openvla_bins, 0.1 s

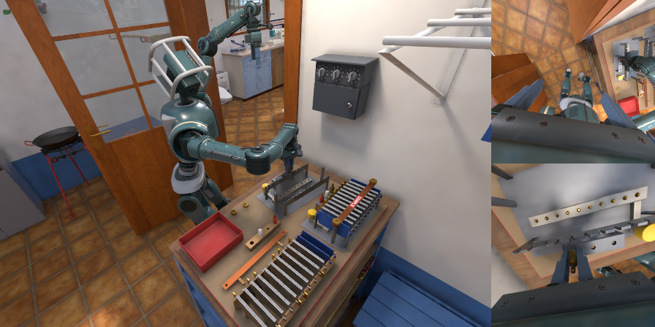R 214 24 1141, 9 82 56, -82 38 -42, 15. L 50 -515 1144, 9 82 57, 14 55 -82, 110. Base. Camera 1683, -9 -82 -57

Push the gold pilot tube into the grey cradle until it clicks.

128 133 131 128 128 128 0 128 128 128 128 128 128 255 128 128 128
